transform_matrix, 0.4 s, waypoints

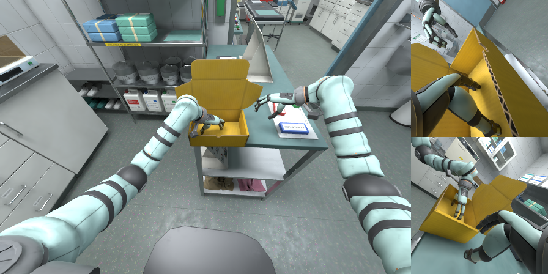R 583 -171 975, 9 32 -94, 35 88 33, 48, tips 12 9 104, 17 69 105, 3 70 105. L 563 32 874, 20 5 -98, -40 92 -3, 81, tips 13 9 102, 18 -82 106, 3 -89 106. Base. Camera 146 8 1344, 62 8 -78, 11 -99 -2
right matrix: -0.931 0.354 0.090 0.583 0.364 0.876 0.316 -0.171 0.033 0.326 -0.945 0.975; gripper: 0.048; thumb: 0.012 0.009 0.104; index: 0.017 0.069 0.105; middle: 0.003 0.070 0.105
left matrix: -0.895 -0.398 0.204 0.563 -0.395 0.917 0.054 0.032 -0.208 -0.032 -0.978 0.874; gripper: 0.081; thumb: 0.013 0.009 0.102; index: 0.018 -0.082 0.106; middle: 0.003 -0.089 0.106
base: 0.000 0.000 0.000

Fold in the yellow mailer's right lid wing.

right matrix: -0.763 0.640 -0.090 0.608 0.506 0.677 0.534 -0.198 0.403 0.362 -0.841 0.982; middle: 0.003 0.070 0.106
left matrix: -0.893 -0.404 0.197 0.565 -0.398 0.915 0.071 0.034 -0.209 -0.015 -0.978 0.862; gripper: 0.067; thumb: 0.016 0.006 0.103; index: 0.017 -0.077 0.107
